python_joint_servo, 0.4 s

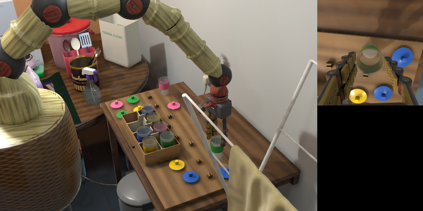R joints 2 50 31 61 0 38 -18, 723 -23 122, 0 0 -100, 28 -96 0, 55. Torso joints 418. Base. Camera 253 -1132 1085, 18 81 -56, 97 -25 -5
arm.servo_j([0.034, 0.876, 0.542, 1.061, -0.002, 0.659, -0.317])
arm.gripper.move(0.055)
torso.move(0.418)
base.move(0.000, 0.000, 0.000)

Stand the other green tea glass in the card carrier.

arm.servo_j([-0.016, 0.672, 0.595, 1.233, -0.003, 0.639, -0.266])
arm.gripper.move(0.049)
